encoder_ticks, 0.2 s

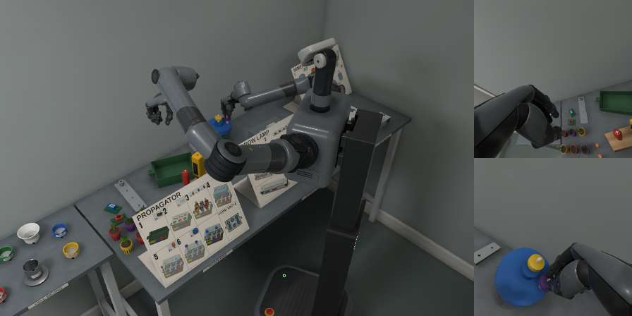R joints 19 70 -38 109 29 -69 80, 578 -388 158, 1 0 -100, 83 -55 1, 0, tips 15 41 123, 24 58 125, 6 53 123, -13 41 61. L joints 110 89 -82 101 -86 76 -142, 547 213 519, 1 0 -100, -100 -1 -1, 16, tips 17 -31 123, 25 -63 125, 6 -63 124, -13 -41 67. Torso joints 803. Base. Camera -184 1243 1366, 31 -71 -64, -92 -39 -1
2265,2843,1620,3288,2374,1260,2964,0,15,41,123,24,58,125,6,53,123,-13,41,61,3305,3061,1111,3201,1073,2908,435,16,17,-31,123,25,-63,125,6,-63,124,-13,-41,67,803,0,0,2048

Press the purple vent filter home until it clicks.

2264,2840,1617,3285,2374,1261,2963,0,16,48,121,23,52,123,6,52,123,-13,42,59,3304,3061,1111,3201,1072,2907,436,15,17,-31,123,25,-64,125,6,-62,124,-13,-41,66,803,0,0,2048
